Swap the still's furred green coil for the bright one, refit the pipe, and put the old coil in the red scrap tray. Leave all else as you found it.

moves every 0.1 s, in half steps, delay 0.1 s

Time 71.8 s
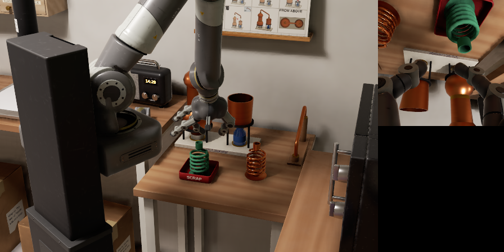C525 R517689649508588548402499518042t500466676i530623658m500531677r470623658e506537578

R554502495498536499500
R557504494498536499500
R557504494498536499500
R554502495498534499500
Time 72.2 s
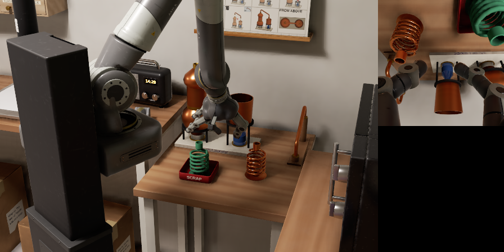C525 R529689648520588543410499544042t500466676i530624657m500531677r470625657e503536584

R552502494498534499500
R552502494498534499500
R546502496498530499500
R539502496498524499500
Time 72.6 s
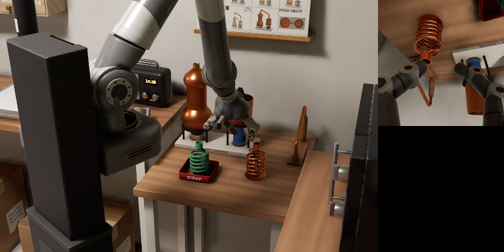C525 R541690646530589536425499566042t500466676i530624657m500531677r470625657e500537591

R530502497499518497500
R520502496499514497500
R511500499498508499500
hold
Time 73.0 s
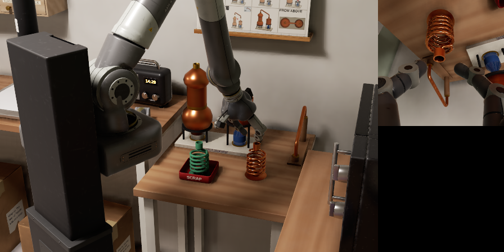C525 R547690646535589531434500575042t500466676i530624657m500531677r470625657e498538596

hold
hold
R503514503
R508528507
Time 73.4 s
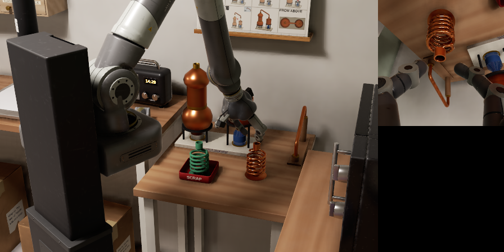C525 R548691646535589530434500575042t500466676i530624657m500531677r470625657e497538597

R511534510
R511532512e528528511
R511530510
R512528508
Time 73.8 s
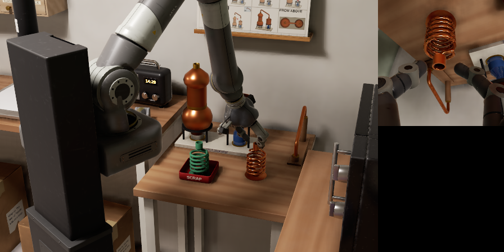C525 R550698648535589530434500575042t500466676i530624657m500531677r470625657e502543600

R510524508
R506518506
R503510503
hold
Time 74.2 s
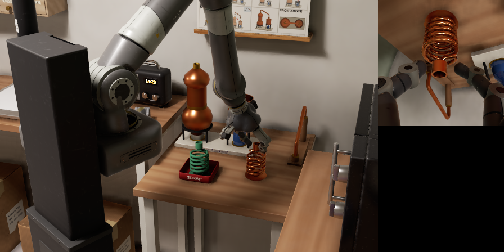C525 R552703650535589530434500575042t500466676i530624657m500531677r470625657e506548603

hold
Rt500503500m500497500
Rt500504500
Rt500504500m500496500
Rt500504501m500496501
Rt500504501
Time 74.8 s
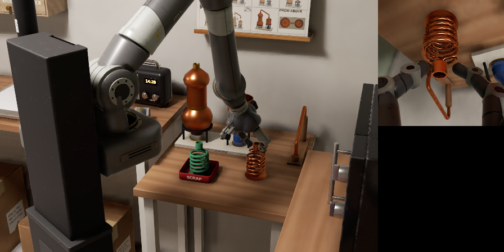C525 R552703650535589530434500575035t500470675i530624657m500528677r470625657e506549603

Rt500504500m500496500
Rt500506500m500495500
Rt500506500m500495500
Rt500505500m500495500
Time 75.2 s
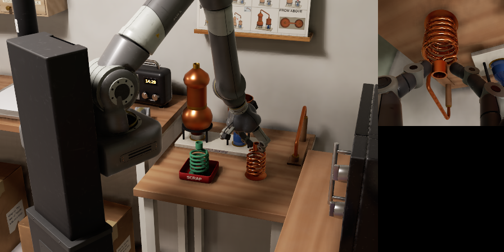C525 R552703650535589530434500575025t500474676i530624657m500523678r470625657e506548603

Rt500506500m500495500
Rt500503499m500496499
Rt500508497i500496504m500487495r500497503
Rt500513494i500493506m500478490r500493506
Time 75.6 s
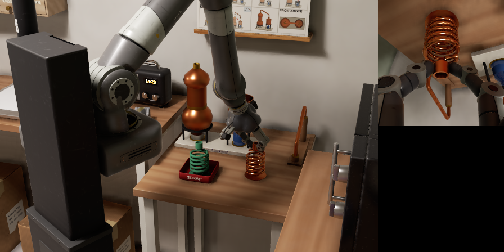C525 R552703650535589530434500575020t500477676i530624657m500521679r470625657e506548603

Rt500515494i500493506m500476490r500493506
R500496500t500515494i500492506r500492506
R500486500i500492506r500492506
R500472500i500492506r500492506
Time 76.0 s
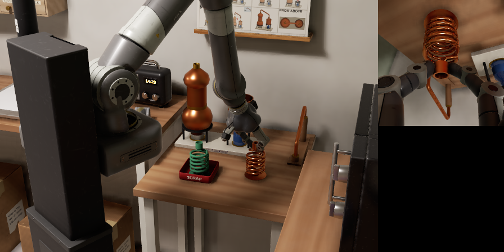C525 R552703650535589530434500575017t500479675i530616664m500520678r470616664e506548603

R499456502i500492505r500492505
R497442501500496500500i500492505m500476490r500492505
R495426509500488500500i500492505r500493504
R492416516500482500500i500492505r500493504
